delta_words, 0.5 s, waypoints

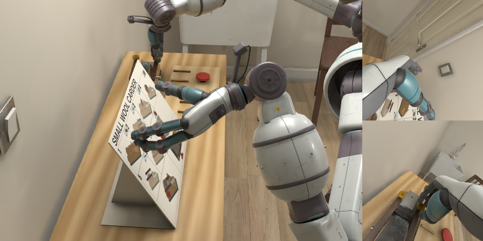R -90 812 1674, -1 100 0, 1 0 100, 18, tips 15 38 153, 34 78 154, 9 75 153. L -63 570 899, -92 15 37, 30 -36 89, 119, tips 21 14 152, 30 -130 154, 6 -130 154. Base. Camera 923, 0 55 83, 100 0 0

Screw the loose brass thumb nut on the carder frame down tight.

R down 3 ccw 30 open 12t506495501i500504500m500511501 L left 1 down 1 B500500500
